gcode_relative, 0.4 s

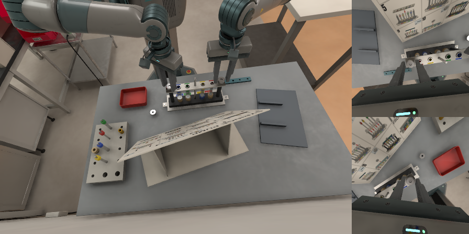R 572 -106 144, 0 0 -100, -82 -57 0, 36. L 625 98 145, -1 0 -100, -27 -96 0, 36. Camera 992 -161 659, -47 6 -88, 32 94 -10

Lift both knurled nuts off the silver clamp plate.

T1 G91 G1 X0.5 Y0.4 Z0.0 A0.0 B0.0 C-3.9 S36.4
T2 G91 G1 X-0.1 Y0.1 Z0.2 A0.3 B-0.1 C-3.9 S36.2
